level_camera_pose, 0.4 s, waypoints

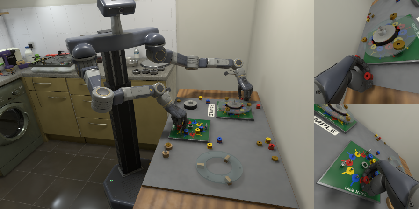R 81 660 1022, 0 100 0, 92 0 -38, 16, tips 15 31 124, 24 62 125, 6 64 124, -10 43 56, -22 42 51. L 531 674 1333, 0 100 0, -31 0 95, 26, tips 15 -26 125, 24 -68 125, 6 -66 125, -10 -40 66, -21 -39 60. Base. Camera 707, -3 45 89, 100 6 0
R520665505500600500592500462016t500500500i500500500m500500500r500500500l500500500 L633668583500600500469500595026t500500500i500500500m500500500r500500500l500500500 B500500500

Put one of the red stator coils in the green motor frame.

R520661505500600500593500463029t500491500i500509500m500508500r500499502l500499502 L633669583500600500473500596019t500495499i500504500m500502500l501501499
